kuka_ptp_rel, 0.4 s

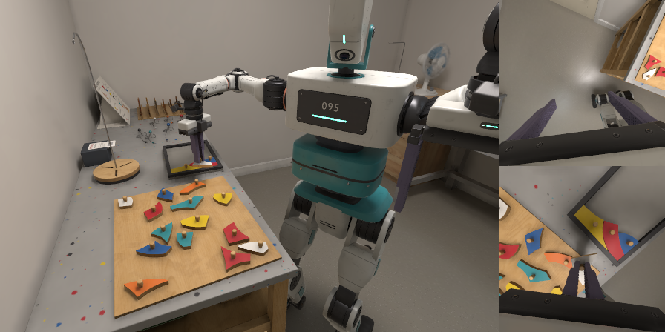R joints 91 118 -89 130 -88 91 96, 221 -480 106, 0 1 -100, -99 -10 0, 12. L joints -22 132 38 100 129 -91 32, 409 318 310, 0 0 -100, 0 -100 0, 128. Torso joints 333. Base. Camera 850 295 573, -69 -57 -46, -63 78 -2

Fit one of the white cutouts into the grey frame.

R: PTP_REL {A1 1.74, A2 -1.93, A3 -1.97, A4 -23.60, A5 -1.53, A6 0.37, A7 -45.32}
R: GRIP(0.4)
L: PTP_REL {A1 -0.16, A2 -0.27, A3 -0.20, A4 0.55, A5 -0.33, A6 0.51, A7 0.20}
SET_torso({t1 4.0})
